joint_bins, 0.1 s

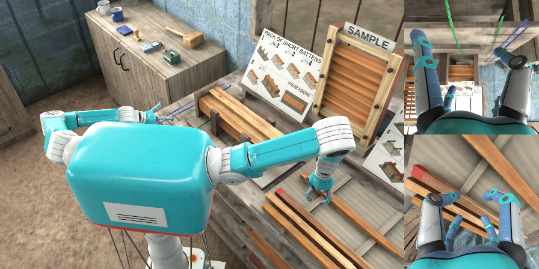R joints 15 128 -72 122 111 -29 135, 165 -587 933, 0 1 -100, -78 -62 -1, 57, tips 0 -35 123, 35 0 123, 0 35 123, -35 0 123. L joints 51 50 -68 113 32 -42 -2, 496 95 933, 56 -53 -64, 16 82 -54, 100, tips 0 57 123, 90 0 114, 0 -57 123, -90 0 114. Torso joints 505. Base. Camera -686 -357 2093, 69 16 -71, 16 -98 -6

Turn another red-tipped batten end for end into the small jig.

126 128 116 125 140 137 136 116 128 128 128 128 128 128 128 128 128 128 128 128 128 128 128 128 128 128 128 202 128 128 128 128 128 128 128 128 128 128 128 128 128 128 128 128
